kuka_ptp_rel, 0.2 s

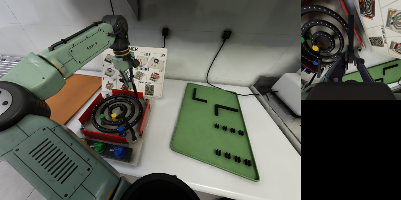R joints -78 113 76 92 -118 -97 -81, 678 207 166, 5 -9 -99, 88 -47 9, 11. Torso joints 615. Base. Head 11 43. Camera 238 16 488, 72 14 -68, 20 -98 0

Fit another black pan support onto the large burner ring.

PTP_REL {A1 -0.08, A2 -0.53, A3 -1.47, A4 2.76, A5 1.37, A6 0.88, A7 -18.83}
GRIP(0.0)
